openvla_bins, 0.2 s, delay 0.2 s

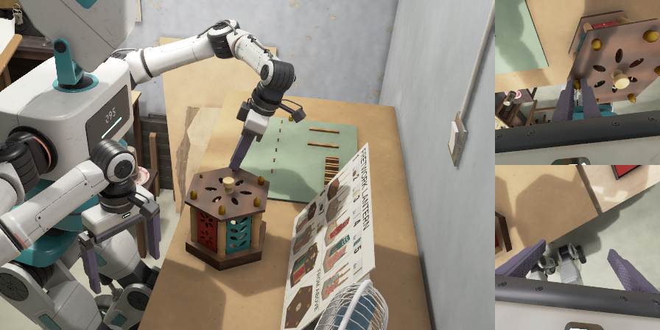R -242 206 1102, -4 83 56, -71 37 -59, 128. L -29 -8 1364, -37 74 56, -13 56 -82, 15. Base. Camera 948, 4 -83 -56

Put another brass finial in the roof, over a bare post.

128 128 128 128 128 128 255 128 131 130 128 128 128 0 128 128 128
